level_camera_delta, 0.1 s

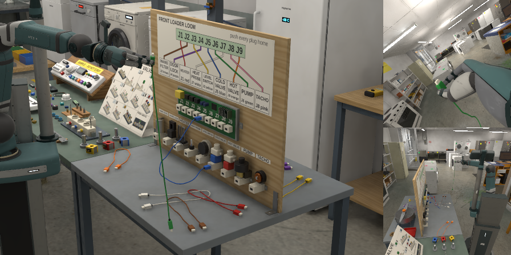R -128 385 1690, 96 24 11, 12 -2 -99, 5, tips 18 33 124, 18 60 126, 6 45 63. Base. Camera 995, 0 33 94, 100 1 0

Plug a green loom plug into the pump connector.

R500500501500500500495t502519493i501481493m500500500 B501500499
